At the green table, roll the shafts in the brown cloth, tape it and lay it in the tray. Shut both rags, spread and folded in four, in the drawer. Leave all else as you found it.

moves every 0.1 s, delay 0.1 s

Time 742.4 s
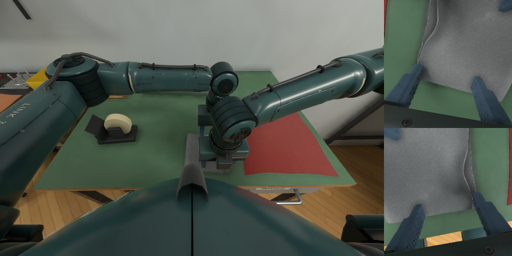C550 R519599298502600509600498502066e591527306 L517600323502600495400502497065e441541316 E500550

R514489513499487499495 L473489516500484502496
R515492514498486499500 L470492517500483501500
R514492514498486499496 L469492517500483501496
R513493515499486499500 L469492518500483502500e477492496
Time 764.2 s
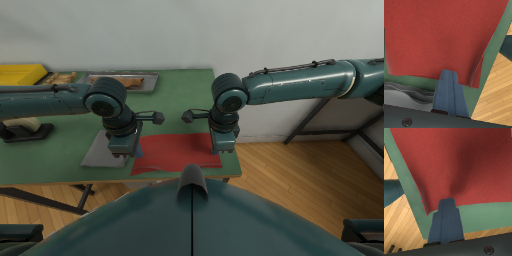C550 R519601308500600498496502600000e593536306 L459602305499600498503498400000e386542291 E500550

R500508502 L500508501
R500504501 L500504501500500500500
hold
hold
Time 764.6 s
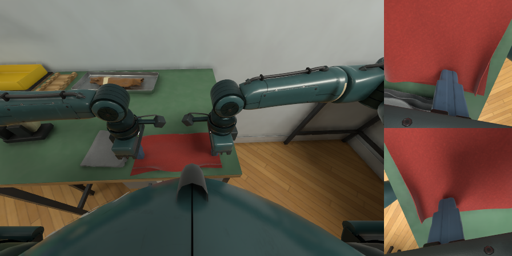C550 R519603309500600498496502600000e592538306 L459605305499600498503498400000e386544291 E500550

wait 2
R500501500 L500501500
R500502500 L500502500
R500503500 L500502499
R500502500 L500502500
R500502499 L500502500
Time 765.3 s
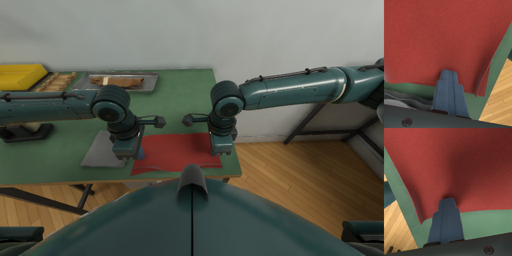C550 R519604309500600498496502600000e592538306 L459605305499600498503498400000e386544291 E500550

L500502500
R500501500
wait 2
R500501500
R500502500
hold
R500503500
